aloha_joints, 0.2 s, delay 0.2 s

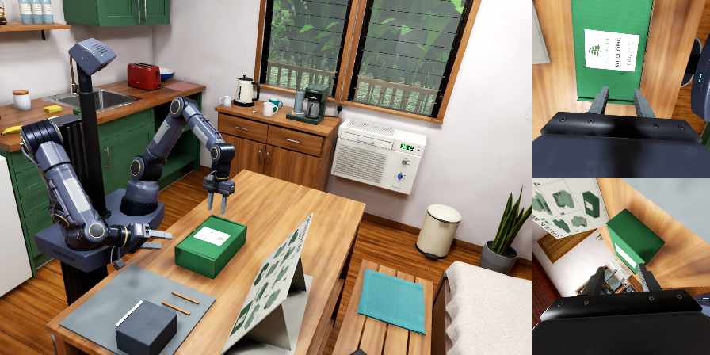R joints -4 11 -32 120 69 60 -11, 447 -192 150, 51 76 -39, -61 0 -79, 60. L joints -18 30 5 83 -14 72 -64, 491 76 150, 1 -14 -99, -100 1 -1, 44. Torso joints 441. Base. Camera 1081 -999 899, -32 84 -44, 91 39 10
[-0.308, 0.521, 0.084, 1.444, -0.250, 1.254, -1.111, 0.40, -0.077, 0.189, -0.552, 2.091, 1.210, 1.047, -0.197, 0.54, 0.441, 0.000, 0.000, 0.000]

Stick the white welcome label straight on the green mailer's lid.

[-0.180, 0.369, 0.061, 1.530, -0.239, 1.297, -1.266, 0.40, -0.077, 0.189, -0.551, 2.092, 1.210, 1.046, -0.198, 0.54, 0.441, 0.000, 0.000, 0.000]
